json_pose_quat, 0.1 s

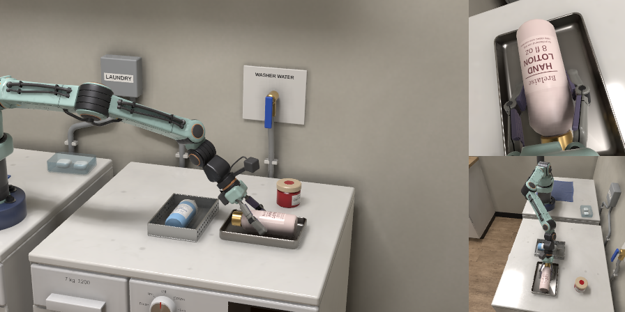R 98 -609 25, -1 -69 -72, -100 0 0, 46. Camera -1394 -932 750, 91 24 -35, 26 -97 2
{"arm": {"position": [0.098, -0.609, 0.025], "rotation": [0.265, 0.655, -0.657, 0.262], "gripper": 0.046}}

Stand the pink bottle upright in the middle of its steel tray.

{"arm": {"position": [0.097, -0.609, 0.041], "rotation": [0.270, 0.663, -0.649, 0.260], "gripper": 0.038}}
